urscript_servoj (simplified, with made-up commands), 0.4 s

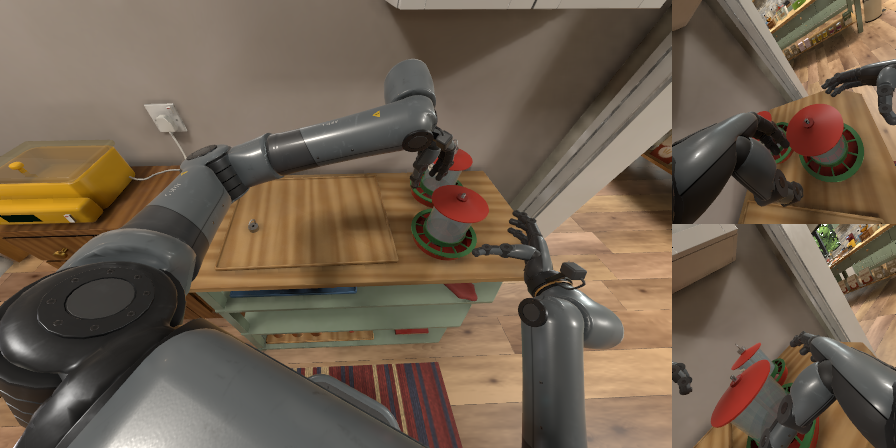R joints -7 13 -7 125 31 -40 65, 578 -161 892, 46 85 -26, 88 -48 0, 96, tips 17 -36 107, 32 130 106, 6 131 107, -20 131 104. L joints 64 46 -48 109 62 -77 36, 600 19 978, -2 -1 -100, -83 56 1, 52, tips 17 -12 124, 27 -80 125, 6 -81 125, -13 -40 66. Torso joints 556. Base. Head 25 49. Camera 121 32 1312, 59 27 -76, 42 -91 0
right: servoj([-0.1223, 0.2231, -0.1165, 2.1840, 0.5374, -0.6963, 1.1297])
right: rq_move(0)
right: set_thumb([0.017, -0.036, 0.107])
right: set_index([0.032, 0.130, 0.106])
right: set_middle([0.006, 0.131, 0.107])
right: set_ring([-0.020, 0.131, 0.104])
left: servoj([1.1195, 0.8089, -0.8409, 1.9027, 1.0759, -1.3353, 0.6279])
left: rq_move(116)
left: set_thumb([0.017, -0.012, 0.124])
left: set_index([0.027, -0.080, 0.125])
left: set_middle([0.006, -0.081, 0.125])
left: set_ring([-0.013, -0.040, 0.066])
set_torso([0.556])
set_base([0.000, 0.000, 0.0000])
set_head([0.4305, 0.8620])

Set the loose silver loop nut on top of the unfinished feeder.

right: servoj([-0.0424, 0.2222, -0.2429, 2.0841, 0.3492, -0.6248, 1.2923])
right: set_thumb([0.017, -0.037, 0.106])
right: set_ring([-0.020, 0.130, 0.105])
left: servoj([0.9316, 1.0893, -0.7228, 2.1552, 1.1032, -1.3334, 0.7260])
left: rq_move(147)
left: set_thumb([0.017, -0.018, 0.123])
left: set_index([0.026, -0.075, 0.124])
left: set_middle([0.006, -0.075, 0.124])
set_base([0.000, 0.000, -0.0002])
